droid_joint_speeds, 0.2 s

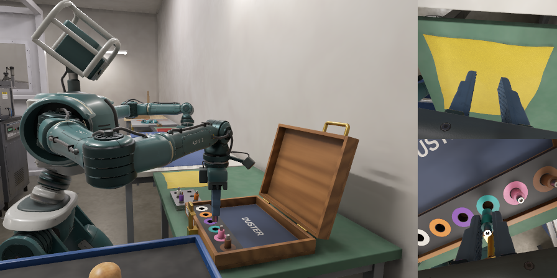R joints 82 60 -80 105 88 -94 51, 446 -292 86, 0 1 -100, -12 -99 -1, 15. L joints 102 75 -101 93 108 -87 104, 435 398 114, -2 -25 -97, 100 -6 -1, 30. Torso joints 338. Base. Camera 307 -991 387, 17 97 -15, 99 -17 1

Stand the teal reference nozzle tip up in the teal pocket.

[-0.09, 0.01, -0.04, -0.01, -0.08, 0.09, 0.00, 0.96, 0.00, 0.00, 0.00, 0.01, 0.00, 0.00, 0.01, 0.72, 0.000, 0.000, 0.000, 0.00]
